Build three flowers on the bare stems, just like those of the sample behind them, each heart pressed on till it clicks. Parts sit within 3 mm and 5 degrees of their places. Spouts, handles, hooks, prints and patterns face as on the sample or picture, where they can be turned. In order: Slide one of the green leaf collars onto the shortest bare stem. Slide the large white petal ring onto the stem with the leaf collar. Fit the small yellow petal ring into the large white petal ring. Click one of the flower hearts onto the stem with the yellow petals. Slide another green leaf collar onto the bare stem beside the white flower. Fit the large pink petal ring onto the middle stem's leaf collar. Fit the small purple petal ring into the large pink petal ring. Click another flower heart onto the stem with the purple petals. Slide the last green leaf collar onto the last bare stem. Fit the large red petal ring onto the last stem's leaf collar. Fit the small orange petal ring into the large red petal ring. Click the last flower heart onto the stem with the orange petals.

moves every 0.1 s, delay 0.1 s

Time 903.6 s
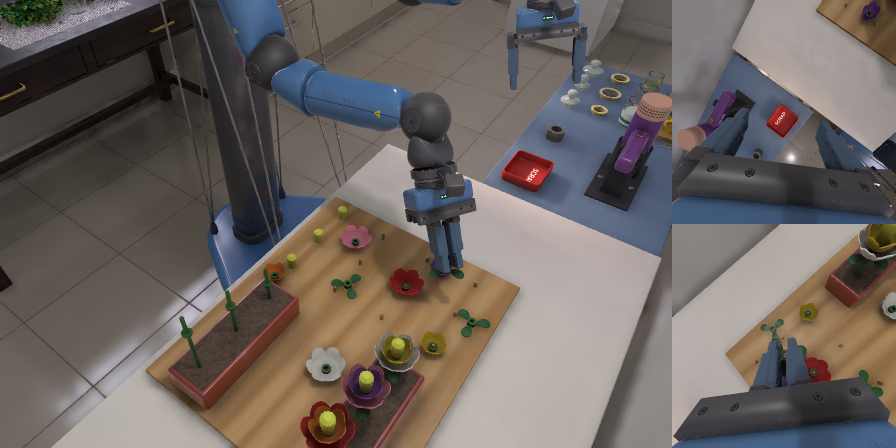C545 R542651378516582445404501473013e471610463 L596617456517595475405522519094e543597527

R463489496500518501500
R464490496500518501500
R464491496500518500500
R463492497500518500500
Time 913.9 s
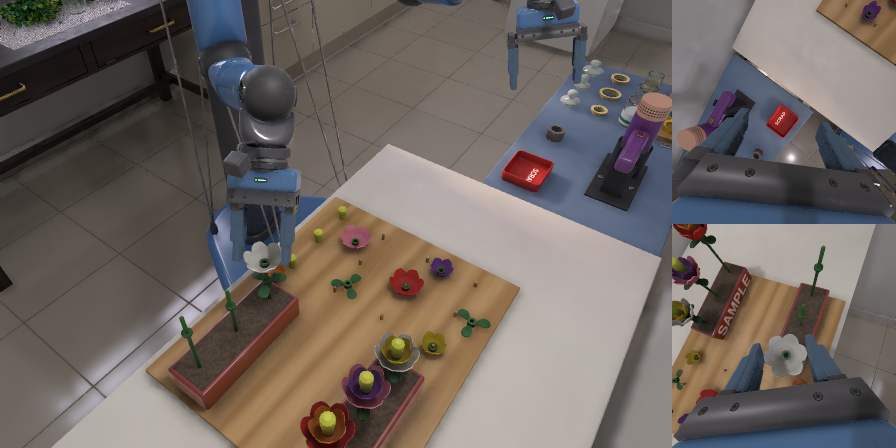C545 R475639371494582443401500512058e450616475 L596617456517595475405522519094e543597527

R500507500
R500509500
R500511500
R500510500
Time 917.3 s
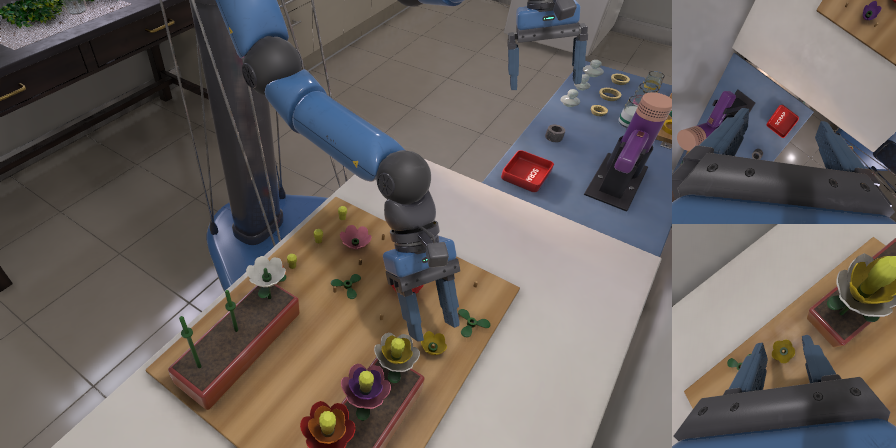C545 R539663355523582448408500460050e476603447 L596617456517595475405522519094e543597527

hold
hold
R500500500
hold
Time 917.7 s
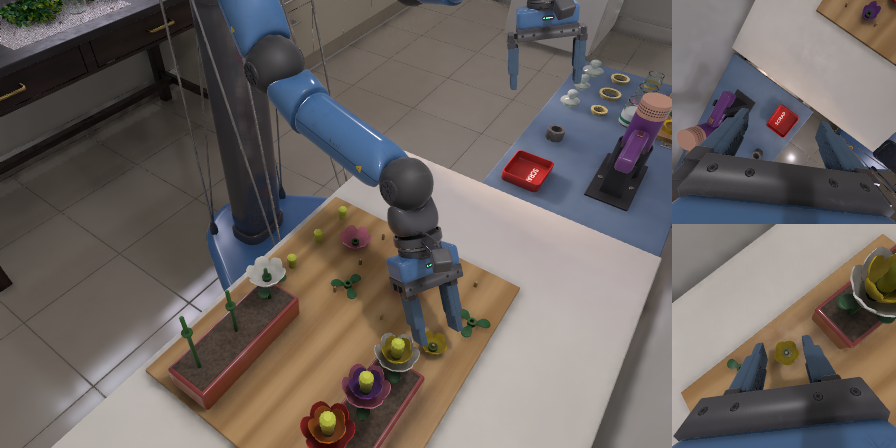C545 R540664356523582448409500459050e476603447 L595617456517595475405523519094e543597527

hold
hold
R500506499500501500500
R500512499500503500500
R500513500
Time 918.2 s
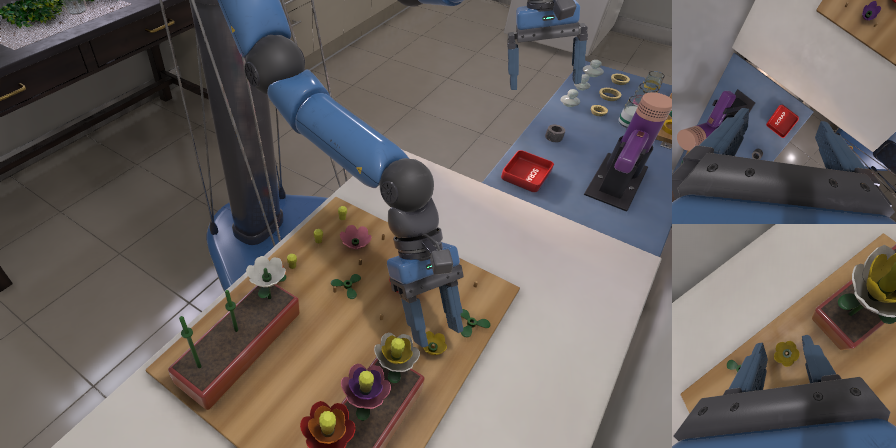C545 R540666355523582447408500461050e477602447 L596617456517595475405523519094e543597527

R500510500
R500505500
hold
hold
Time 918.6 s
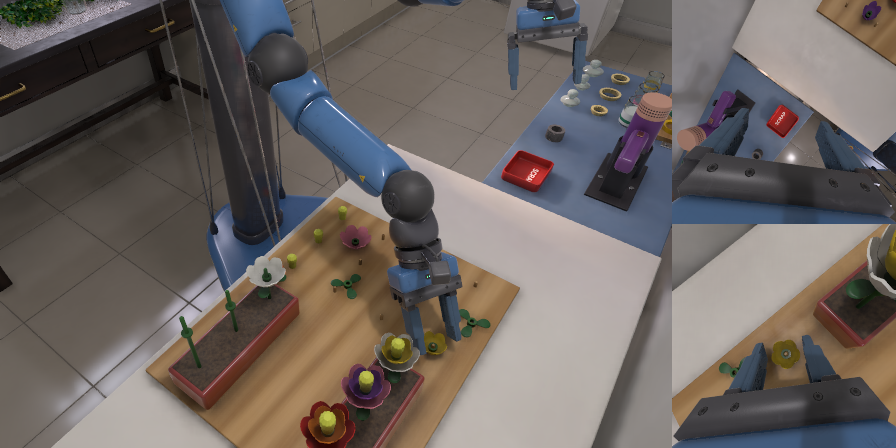C545 R540669355522582447408500462050e478601446 L596617456517595475405522519094e543597527

R499499501500500500486
hold
R500500500
hold
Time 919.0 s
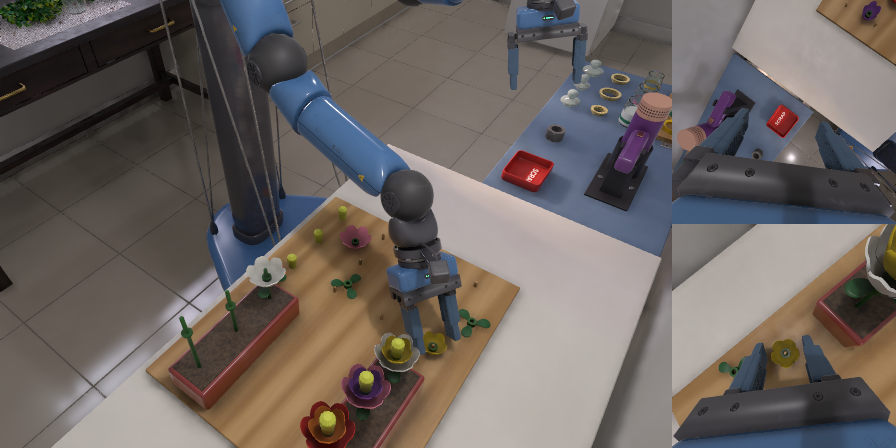C545 R540669355522582447408500462050e478602446 L596617456517595475405522519094e543597527

hold
hold
hold
hold
hold
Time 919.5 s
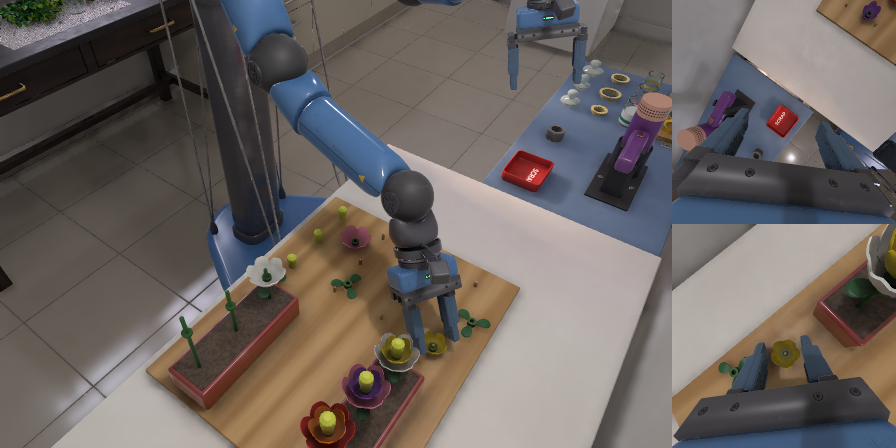C545 R540669355522582447408500462039e478602446 L596617456517595475405522519094e543597527

hold
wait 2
R500492500
R499485500
R496479501500504500500
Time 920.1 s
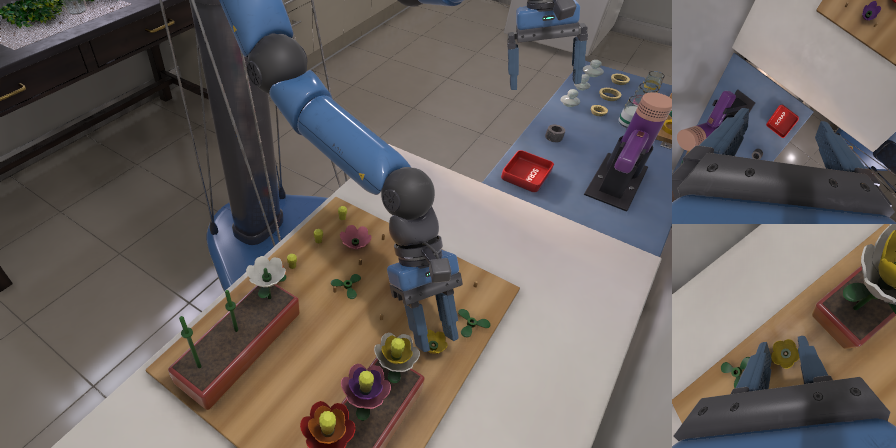C545 R540666355522582447408500462039e477602447 L596617456517595475405522519094e543597527

R491476503500508500500
R483474504500511500500
R474474505500515500500
R470477506500517500500
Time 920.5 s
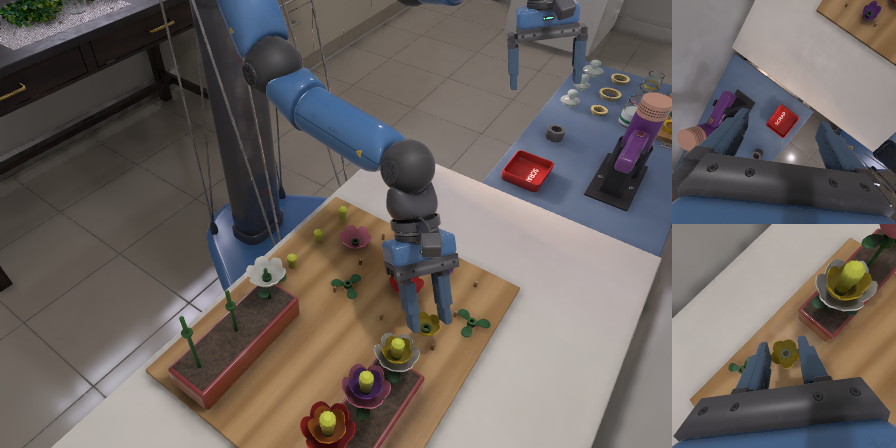C545 R532655357513582444402500478039e474605451 L596617456517595475405522519094e543597527

R470481507500517500500
R471485507500516500500
R472488506500516500500
R472488506500517501500
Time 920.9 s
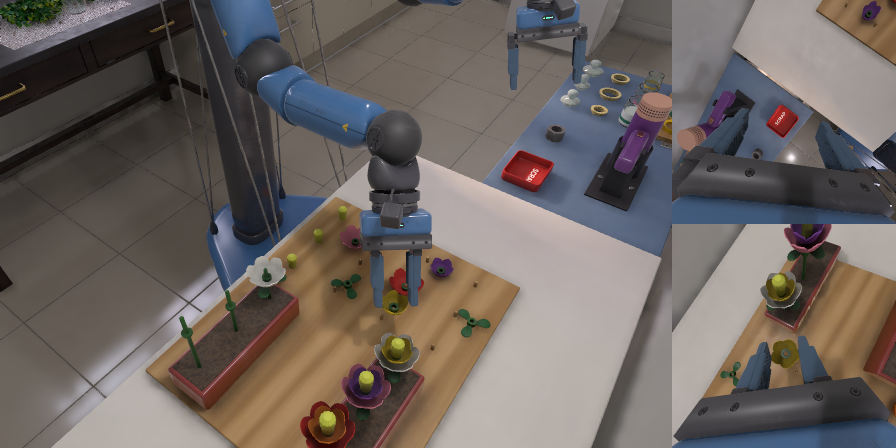C545 R520648360499582443400501503039e470608455 L596617456517595475405522519094e543597527

R471489507500517501500
R472489507500517500500
R472490507500517500500
R471490506500517500500
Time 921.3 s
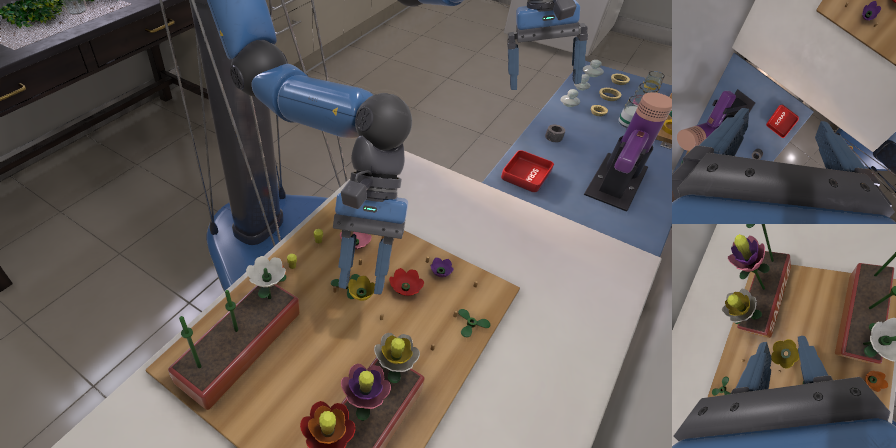C545 R507643363484582445404501529039e468610457 L596617456517595475405522519094e543597527

R471491507500517500500
R471492508501516501500
R470491508501516501500
R469491508500517500500
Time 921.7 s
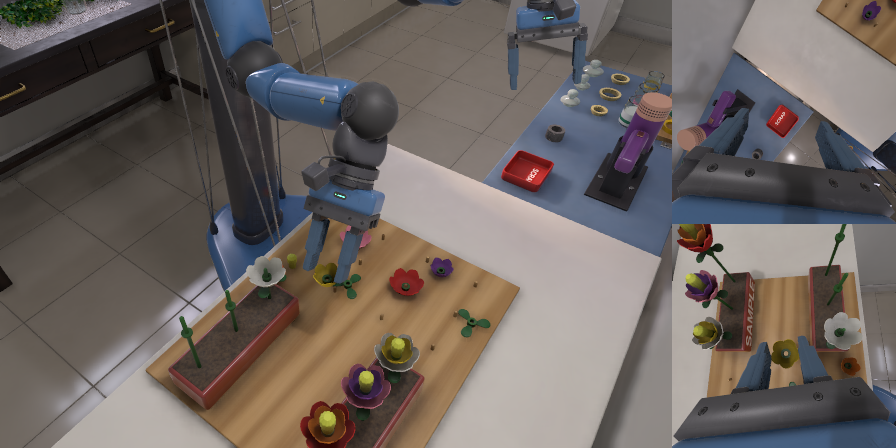C545 R494639366471582451415500552039e466610458 L596617456517595475405522519094e543597527

R467493509500517500500
R464494510500516500500
R464495510500515501500
R471501508500511501500
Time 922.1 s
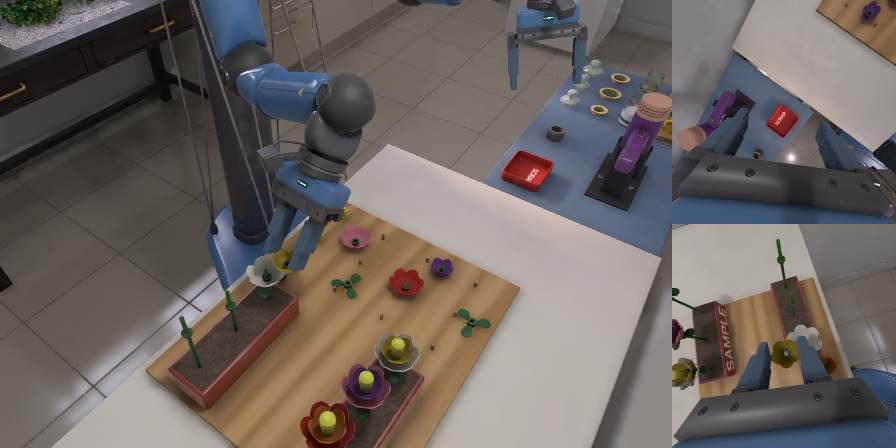C545 R478636371460582460430501571039e462612459 L596617456517595475405522519094e543597527

R481505505500507500500
R491504502500504500500
hold
hold
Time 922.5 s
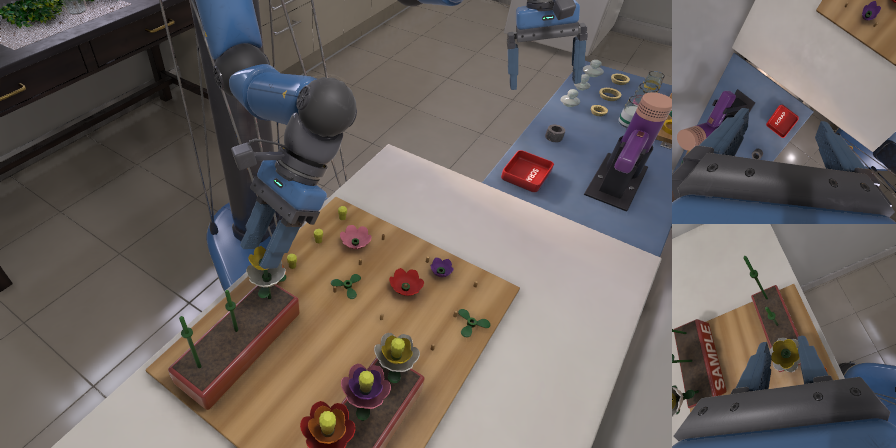C545 R473638372457582463435501576039e460612460 L596617456517595475405522519094e543597527

hold
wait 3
R500501500
R500503500501500501500
R500506500
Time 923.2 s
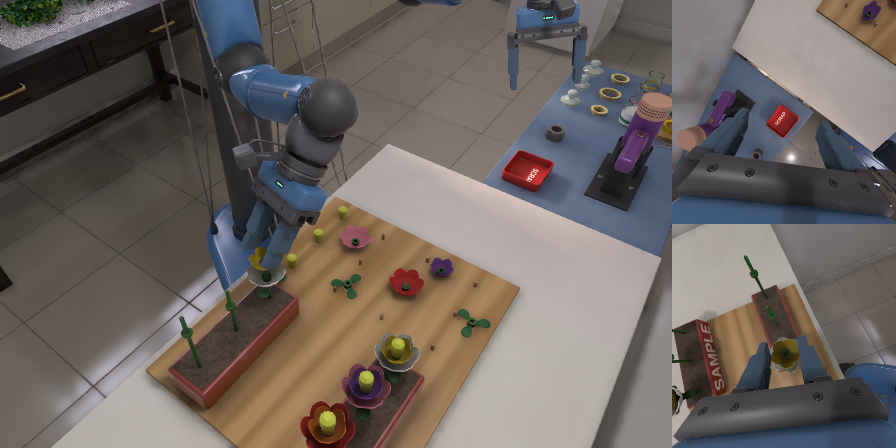C545 R473638372457582463435500576039e460612460 L596617456517595475405522519094e543597527

R500507500500500500500
R500508501
R500508501
R500507500
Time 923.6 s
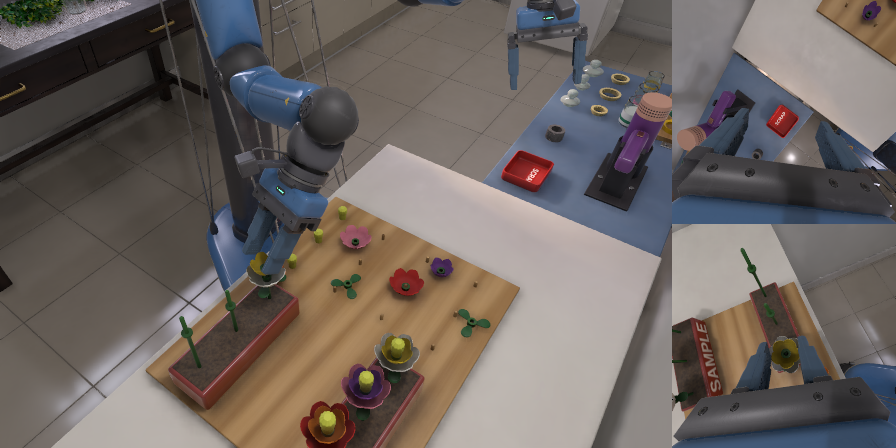C545 R474642372456582463435500576039e460612461 L596617456517595475405522519094e543597527

R500506500
hold
hold
hold
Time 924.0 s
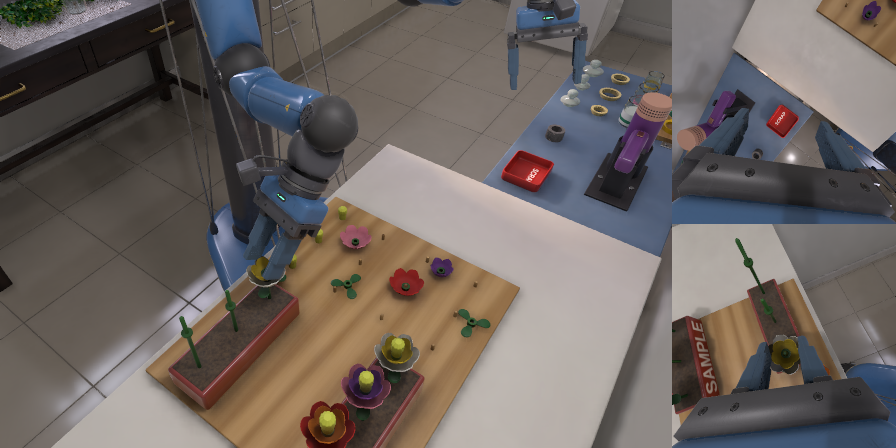C545 R474644372456582463435500576039e460613461 L596617456517595475405522519094e543597527

R500500500500500500508
hold
hold
hold
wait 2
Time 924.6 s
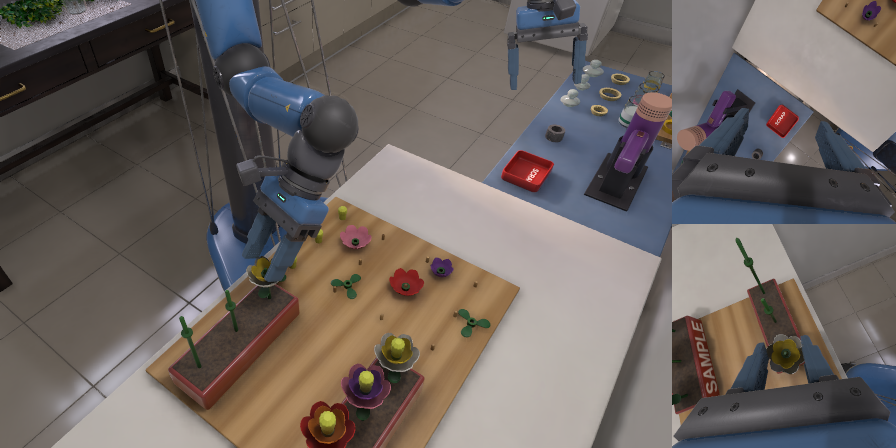C545 R474644372456582463435500576047e460612461 L596617456517595475405522519094e543597527

R500495503500499500500
R502487506500496500500
R506487513500492500481
R511496523500487499500
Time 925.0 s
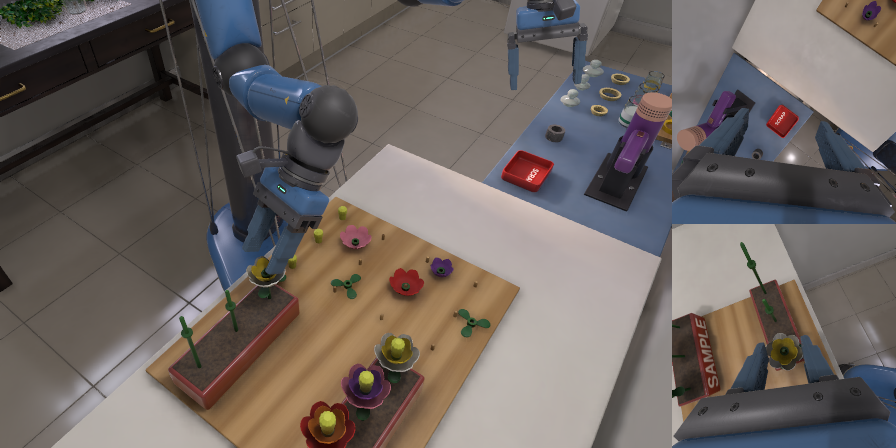C545 R475640375459582460430500572047e459613464 L596617456517595475405522519094e543597527

R512505528501484499500
R512509526501484500500
R511510524501484500500
R511510522501483499500
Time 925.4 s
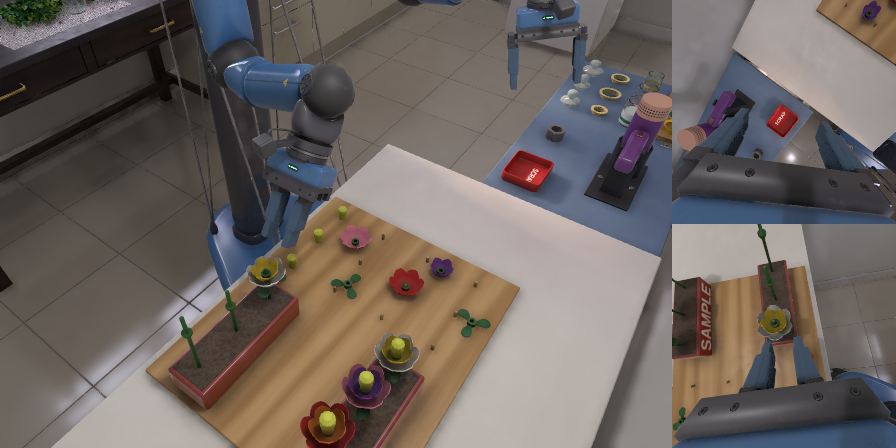C545 R481643387470583453415499552028e452616476 L596617456517595475405522519094e543597527

R511511521501483499500
R510511521501483499500
R510511521501483500500
R510512521501483500500
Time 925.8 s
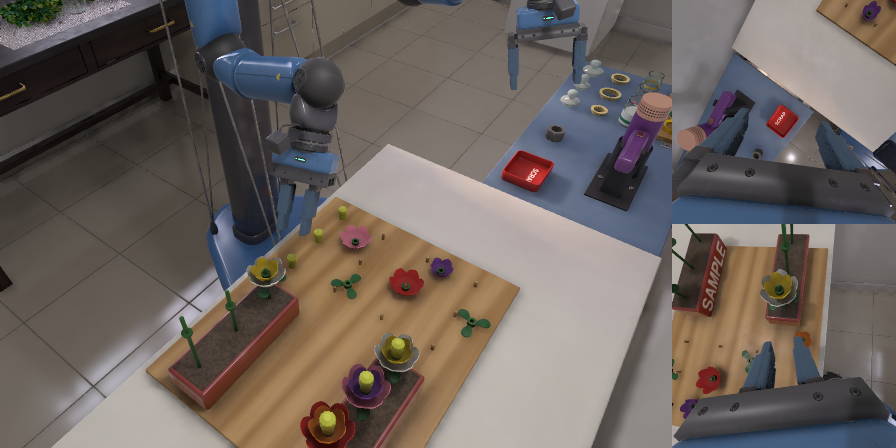C545 R485648396484584448404499528028e445617486 L596617456517595475405522519094e543597527

R511513521501483499500
R511513521501483499500
R511516522501483500500
R511519524501484500500
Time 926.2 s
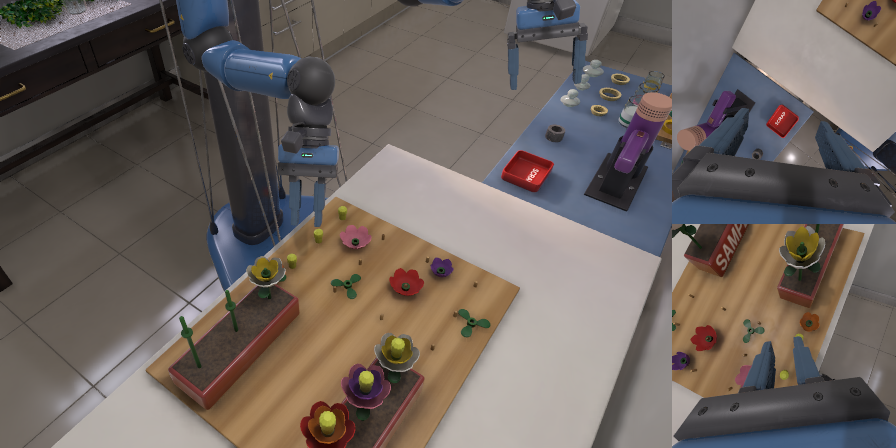C545 R490654406498585447400499502028e437616494 L596617456517595475405522519094e543597527

R510519521501486500500
R507518515500489500500
R504513508500493499500
R501505503
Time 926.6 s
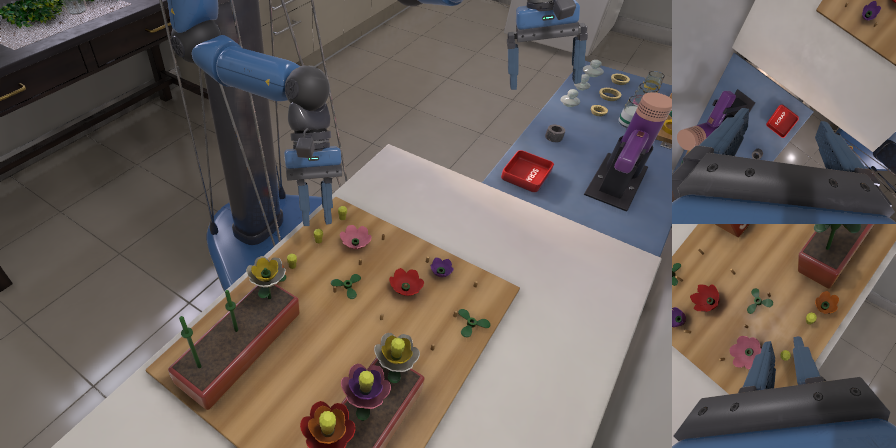C545 R494662412508585447401500485028e431615499 L596617456517595475405522519094e543597527

hold
R500500500
hold
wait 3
R500505499
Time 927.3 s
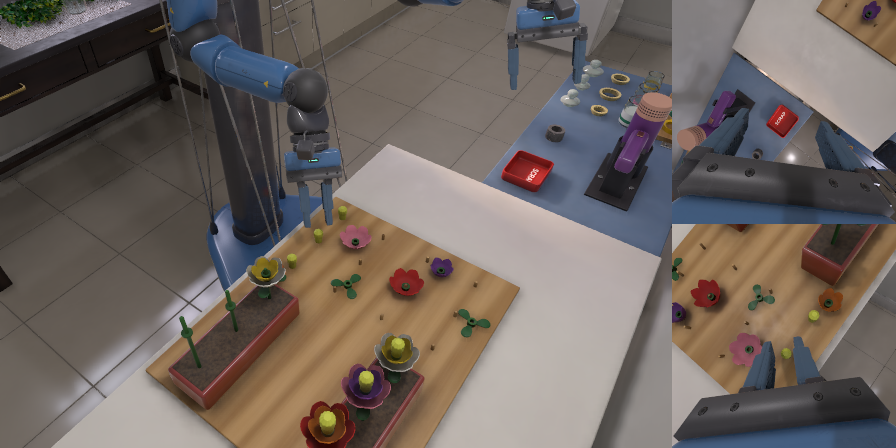C545 R494662413508585448401500485028e431615499 L596617456517595475405522519094e543597527

R500510498
R500511499
R500511500
R500510500
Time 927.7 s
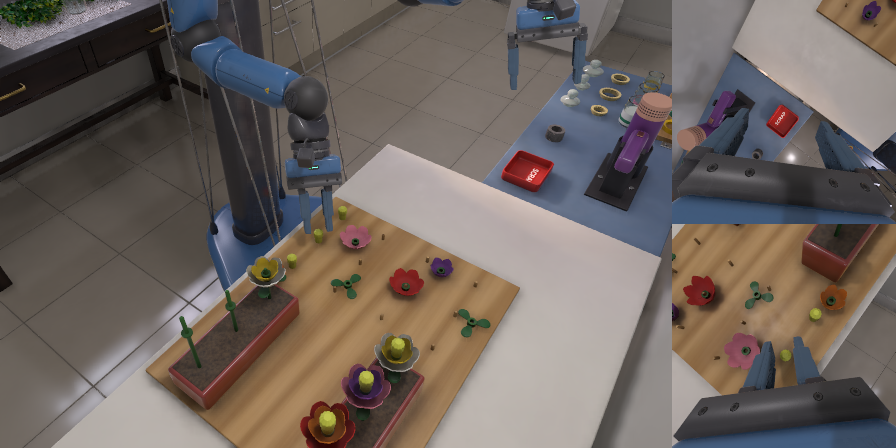C545 R494667412508585448401500485028e432615499 L596617456517595475405522519094e543597527

R500507500
hold
hold
R500500500500499500472
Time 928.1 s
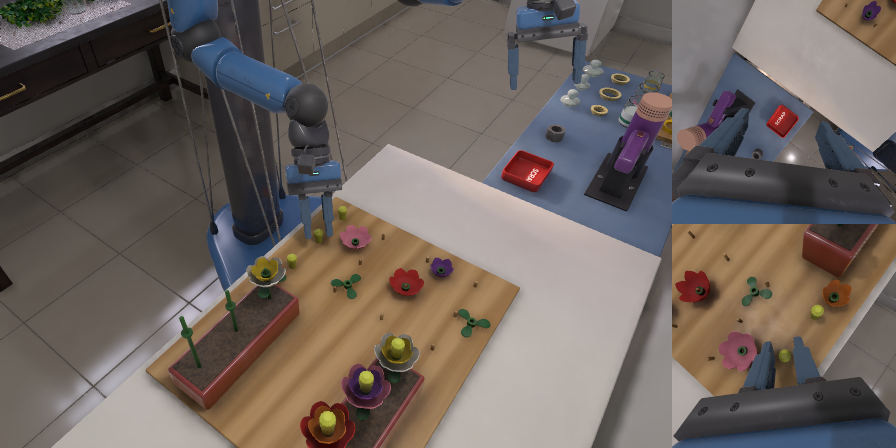C545 R494669412508585448401500485028e432615499 L596617456517595475405522519094e543597527

hold
hold
hold
hold
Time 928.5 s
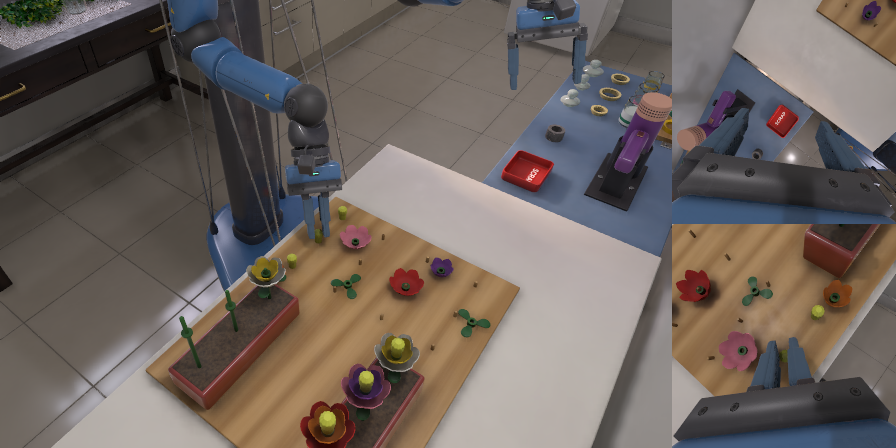C545 R494669412509585448401500484015e432615499 L596617456517595475405522519094e543597527

hold
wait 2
R500493501
R500485500500501500500
R499479499500502501500
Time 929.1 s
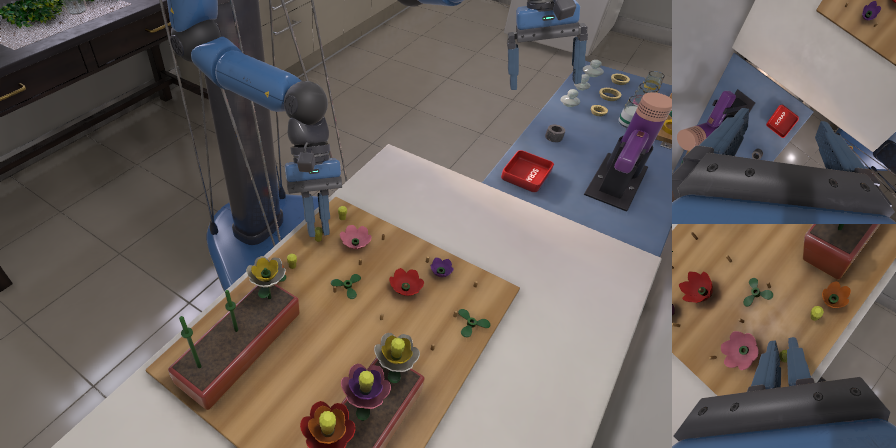C545 R494666412508585448401500485015e432615499 L596617456517595475405522519094e543597527

R498474497500504500500
R496467491500507500500
R492461484500510500500
R488463475500512500500
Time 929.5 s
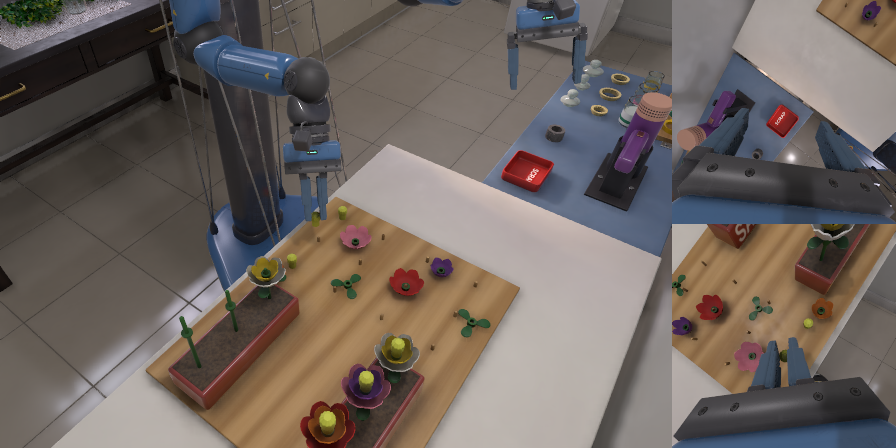C545 R492652408503585447400500495015e435616496 L596617456517595475405523519094e543597527

R485468468500513501500
R484473464500513501500
R482478462500514500500
R481483460500514500500
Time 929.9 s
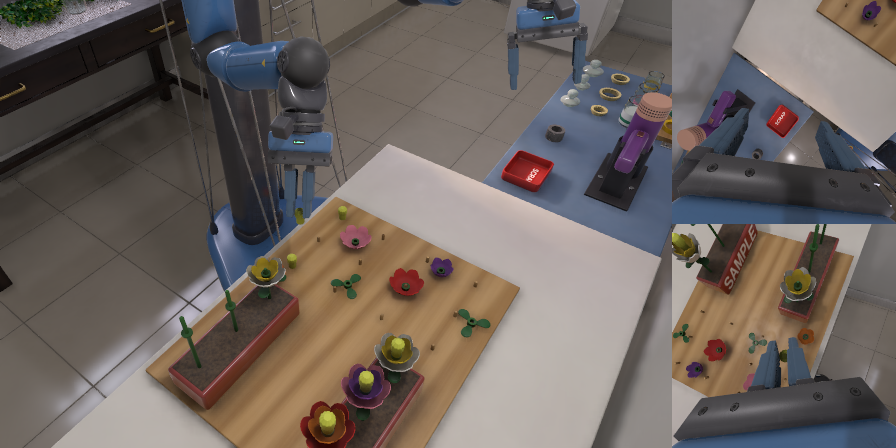C545 R484640393492585448401500515015e446617485 L596617456517595475405522519094e543597527

R481487459500513500500
R481492459499511501500
R482496462499509501500
R487502473500507500500
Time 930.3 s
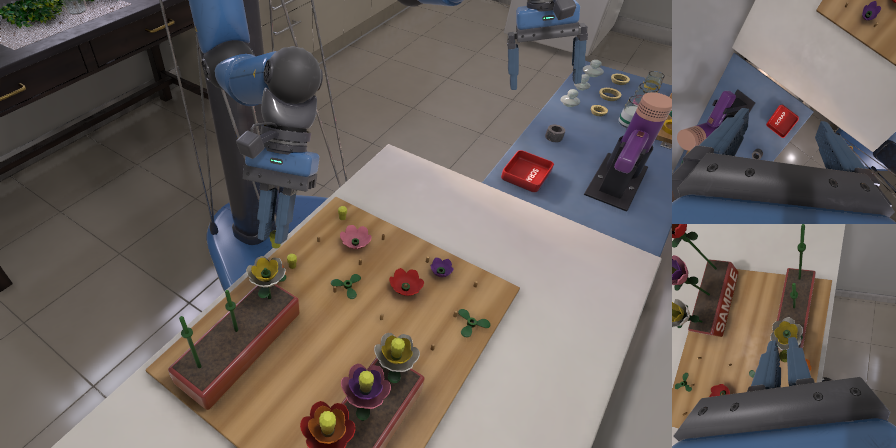C545 R476636375483585450405500532015e453615471 L596617456517595475405522519094e543597527

R492507485500504500500
R497505494499502500500
R500501499
hold
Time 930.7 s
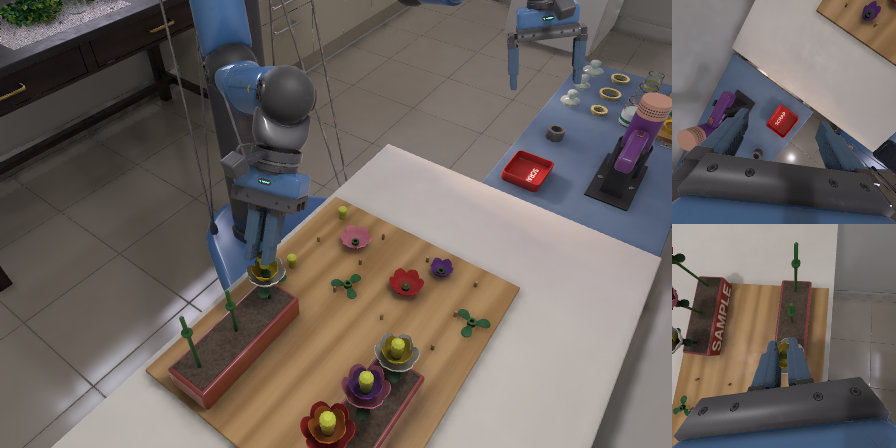C545 R474638371481585451407500536015e454615468 L596617456517595475405522519094e543597527

hold
hold
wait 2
R499501500
R500503499500499500500
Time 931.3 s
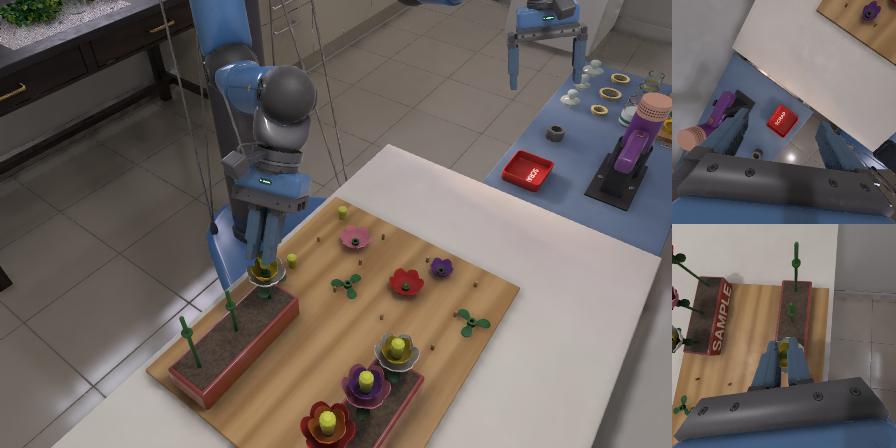C545 R474638371481585451407500536015e453615468 L596617456517595475405522519094e543597527

R500505499
R500507500
R500507500
R500507501
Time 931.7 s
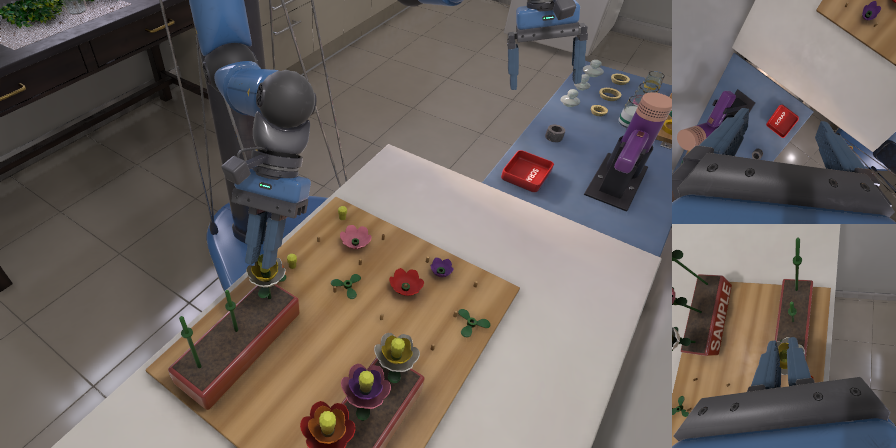C545 R474641370481585450406500535015e453615469 L596617456517595475405522519094e543597527

R500506501
R500505500
R500507500
R499508500
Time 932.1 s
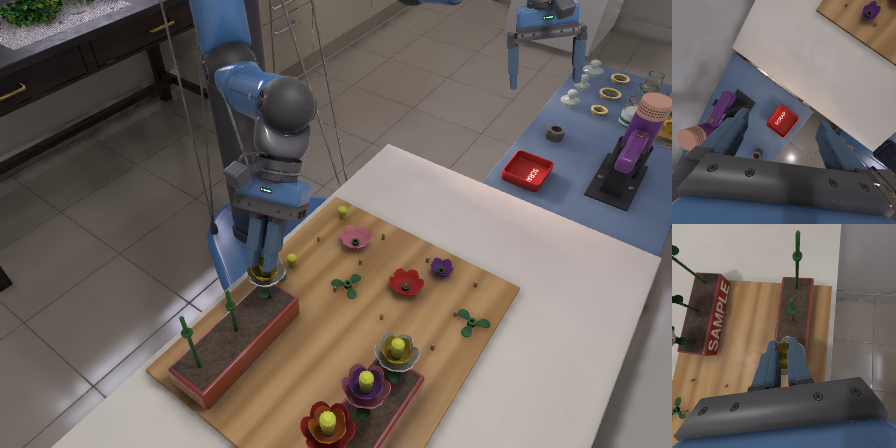C545 R474642371481584450406500535015e453615469 L595616456517595475405523519094e543597527

hold
hold
R500505500
R500502500
hold
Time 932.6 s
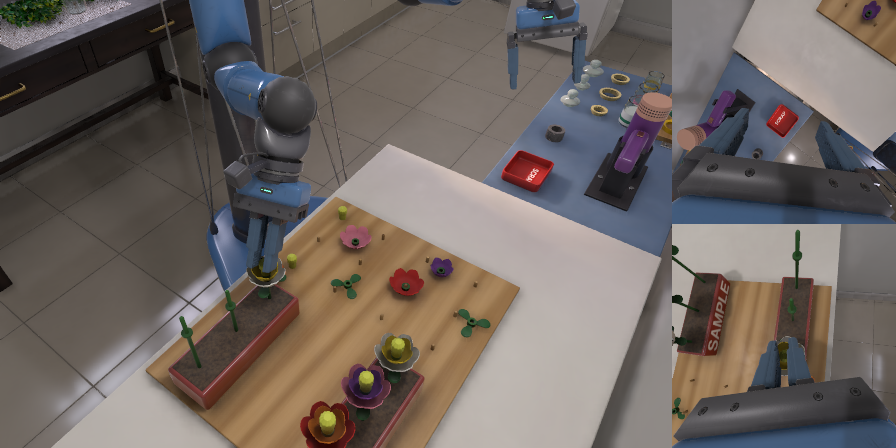C545 R474642371481585450406500535015e453615469 L595617456517595475405522519094e543597527

hold
hold
R500500500
hold
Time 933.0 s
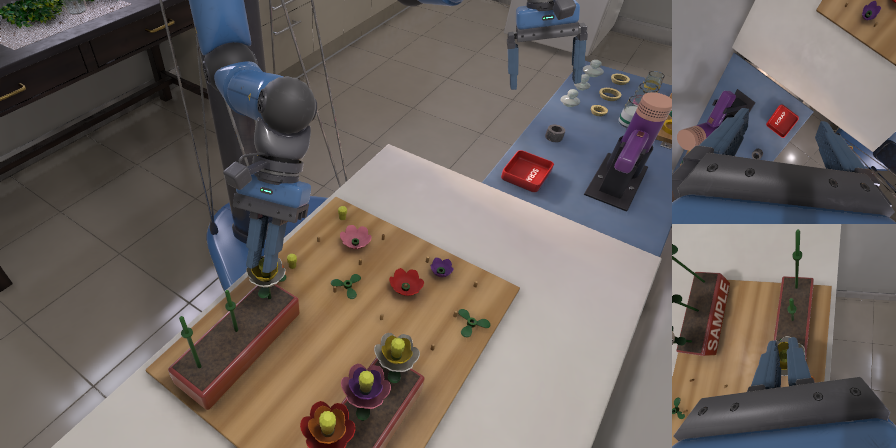C545 R474642371481585450406500535015e453615469 L596617456517595475405523519094e543597527

hold
hold
R500500500500500500510
R500500500500500500507
hold
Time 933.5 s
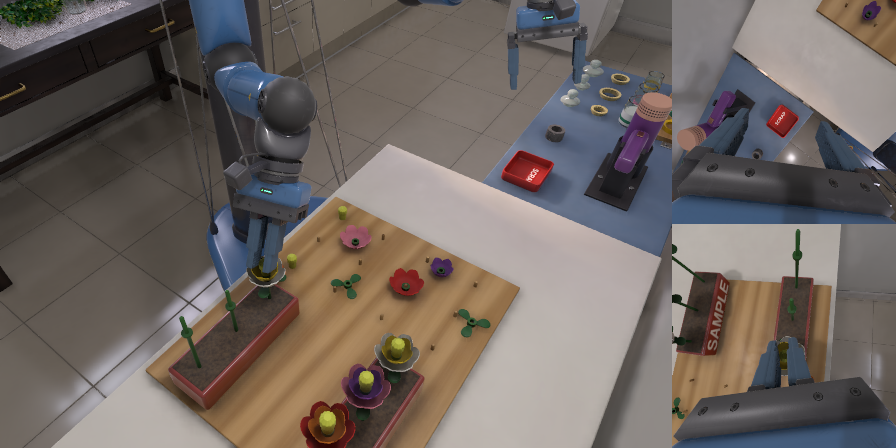C545 R474642371481585451406499535019e453615469 L596617456517595475405523519094e543597527

hold
R500499500
R500492501
R501483501500500499504
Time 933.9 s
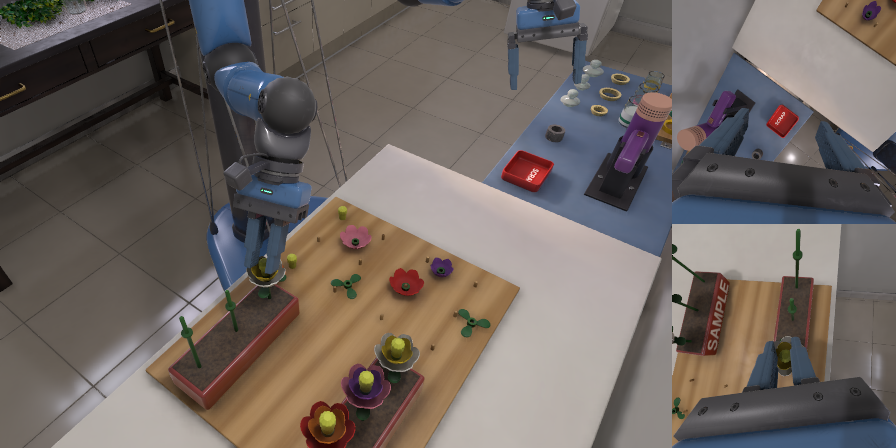C545 R474641371481585451406500535022e453615469 L596617456517595475405522519094e543597527

R514488506500501500500
R529500514500502500500
R537513518500503500500
R539523518500504500500
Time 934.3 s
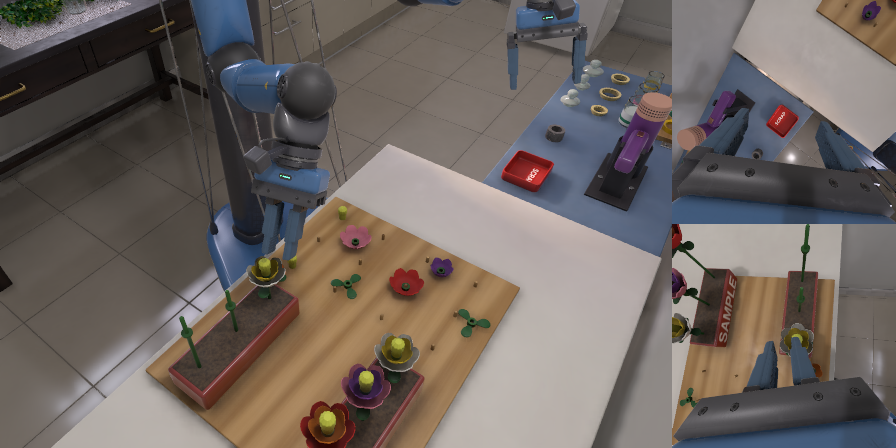C545 R485640376480585451407500538026e456615469 L595617456517595475405523519094e543597527

R538529518500504500500
R535533517500504500500
R530536515500503499500
R526538513500503499500
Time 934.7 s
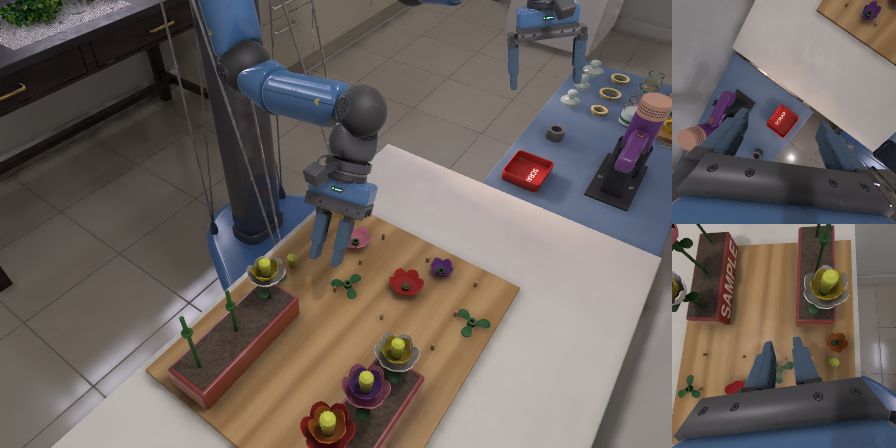C545 R500655383477585452410500543026e460614469 L596617456517595475405523519094e543597527

R517533509
R508525504501501500500
R502514502
R500504501500500499500
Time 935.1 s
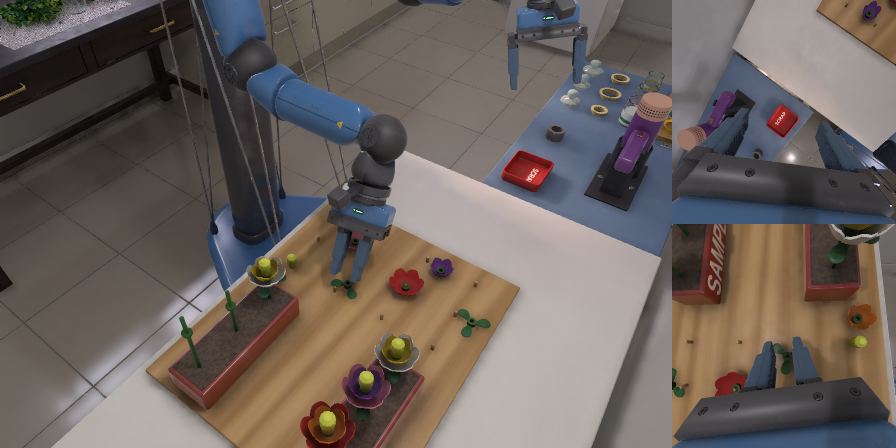C545 R505666385475585453411499546026e463614469 L596617456517595475405522519094e543597527

hold
hold
R500500500
hold
hold
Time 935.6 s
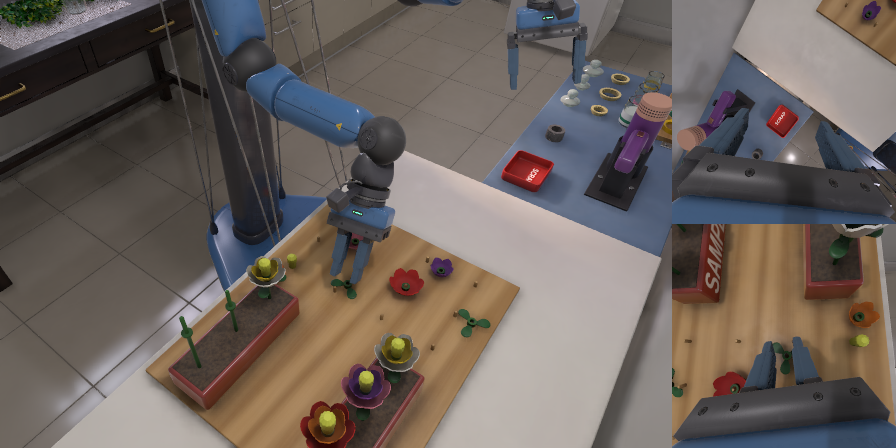C545 R505666385476585453411500545026e462614469 L596617456517595475405522519094e543597527

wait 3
R499499500
hold
hold
R500504500
R499509500
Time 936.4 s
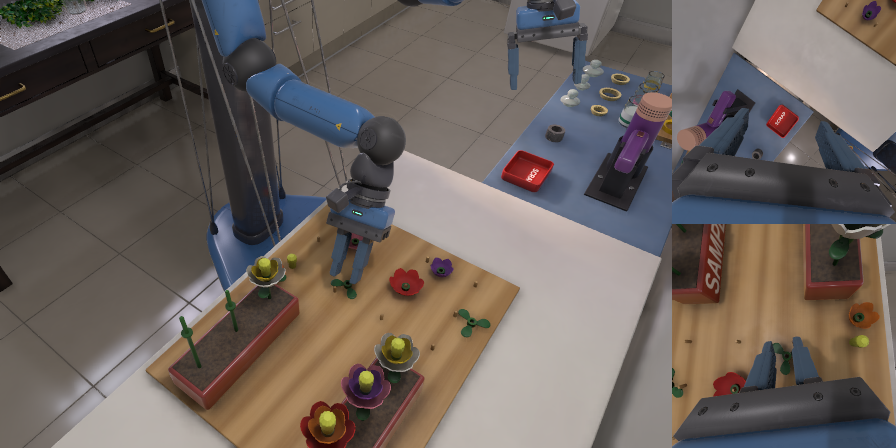C545 R505667385476585453411500545026e462614469 L596617456517595475405522519094e543597527

R499510500
R500509500
R500508500
R500506500
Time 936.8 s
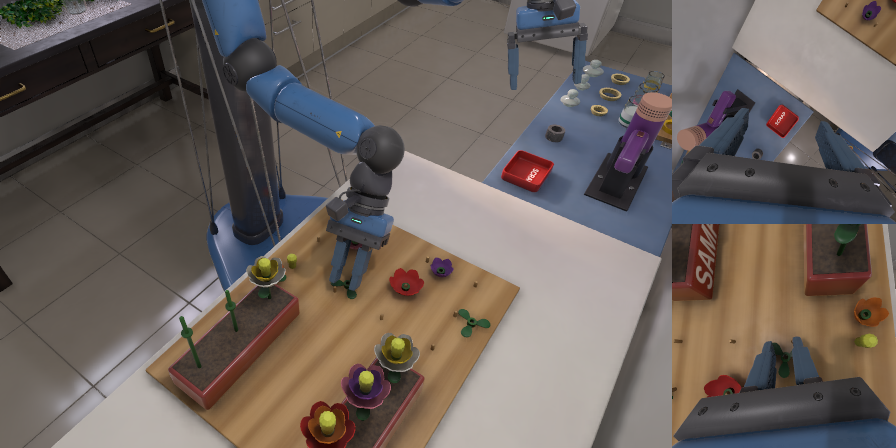C545 R505671385476585453411500545026e462614469 L596617456517595475405522519094e543597527

hold
hold
R500499500500500500484
hold
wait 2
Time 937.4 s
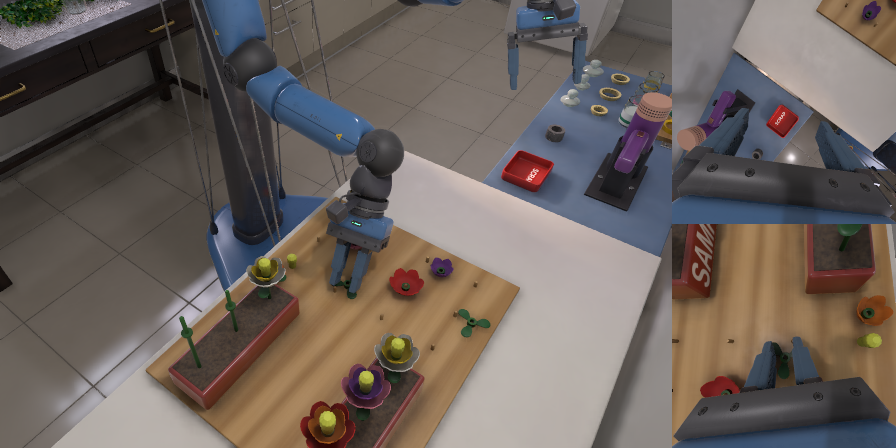C545 R505672385476585453411500545026e462614469 L596617456517595475405522519094e543597527

hold
R500500501
hold
hold
R500500500
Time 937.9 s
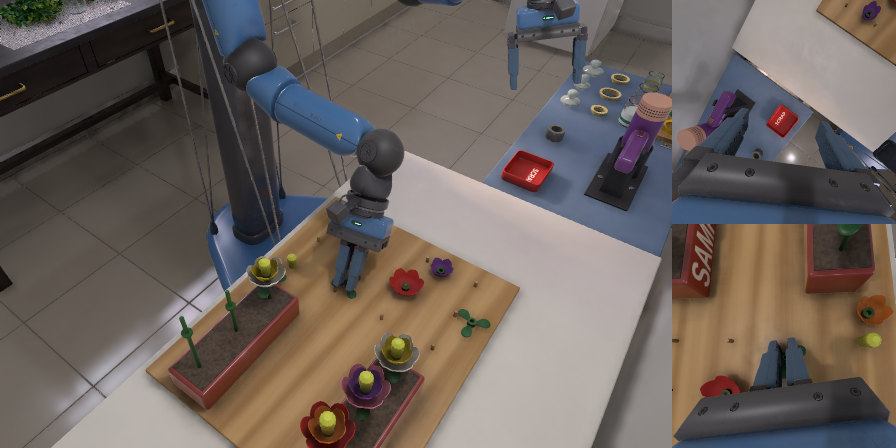C545 R505672385476585453411500545013e462614469 L596617456517595475405522519094e543597527

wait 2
R500493500
R500485500
R499478500500501500500
R498472499500503500500
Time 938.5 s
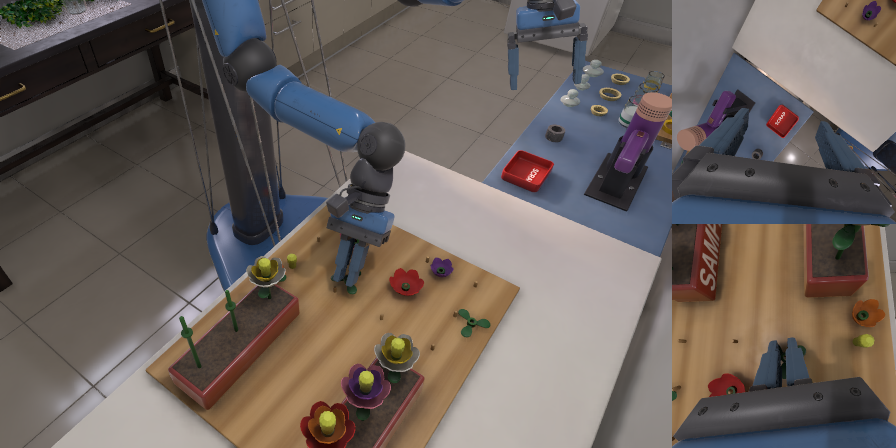C545 R505666385476585453411500546013e462614469 L596617456517595475405522519094e543597527

R494463497500505500500
R490457494500506500500
R484457489500508500500
R478460485500509501500
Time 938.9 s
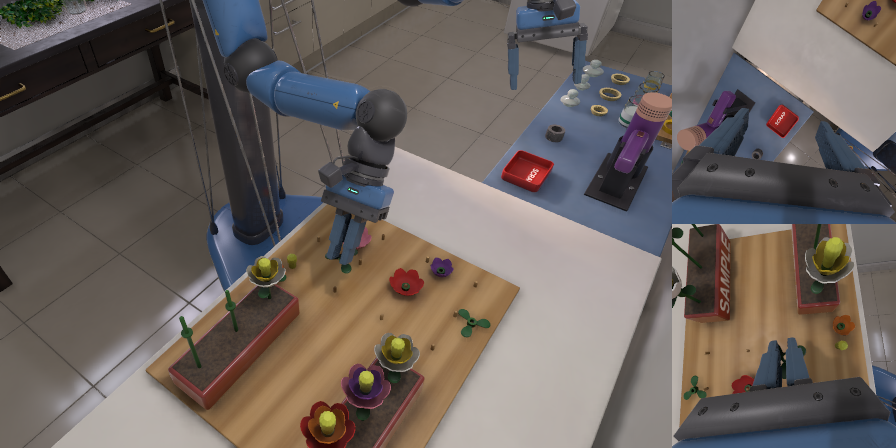C545 R501648383472585455416501554013e463613466 L596617456517595475405522519094e543597527

R471465482500509501500
R467470478500510500500
R464477476500510500500
R462483475500510501500
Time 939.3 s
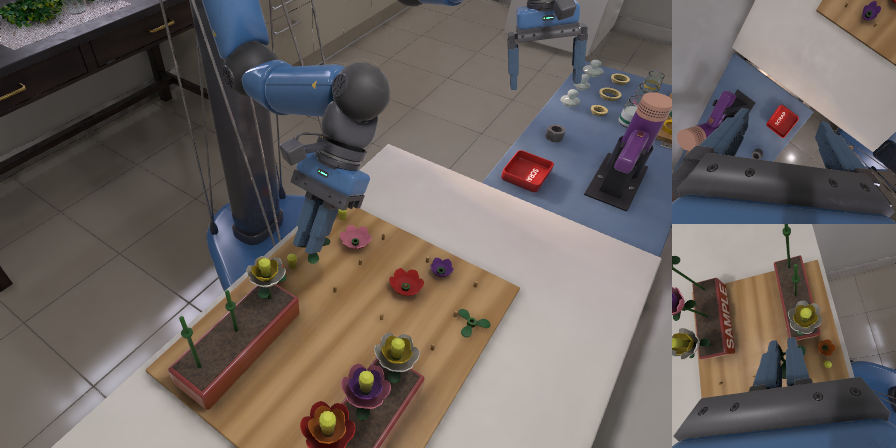C545 R487635373466585460425500566013e464611459 L596617456517595475405522519094e543597527

R460487474500509501500
R460491473500509500500
R461497474500508500500
R464500476499506500500
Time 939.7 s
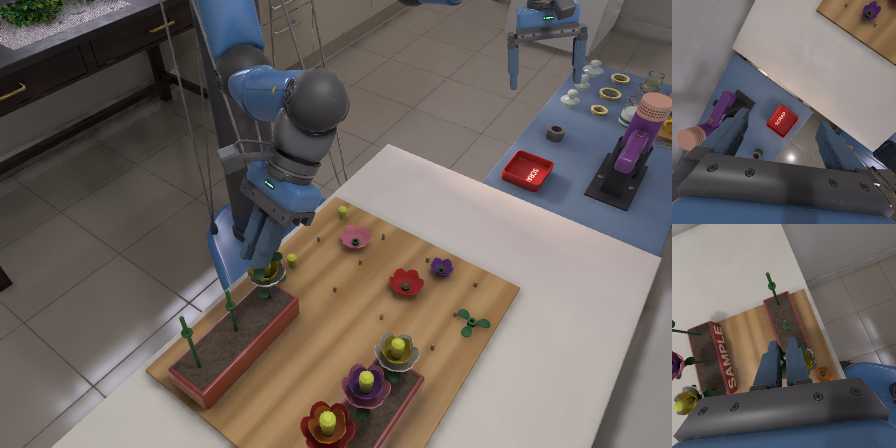C545 R469631362461585466434500575013e461609450 L596617456517595475405522519094e543597527

R474505483499504501500
R485509491500503501500
R494506496
hold
